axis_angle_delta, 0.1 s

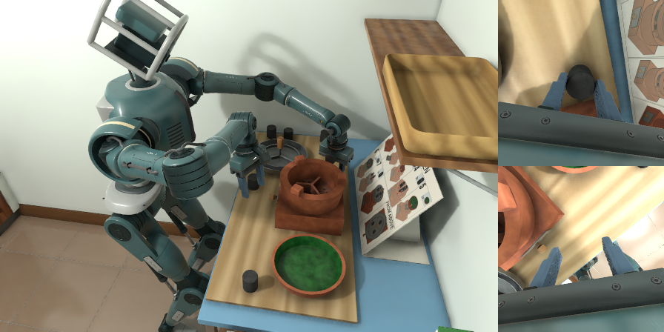R 372 -121 183, 15 -9 -99, -51 -86 1, 62. L 627 150 61, 7 11 -99, 86 -50 0, 40. Base. Camera 509 -900 876, -15 78 -61, 98 17 -2

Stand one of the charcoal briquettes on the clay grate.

right position: 0.0 0.0 0.0
left position: 0.1 -0.2 2.1; rotation: 0.00 0.00 -1.00 1.5; gripper: 3.0
base: 0.0 0.0 0.0
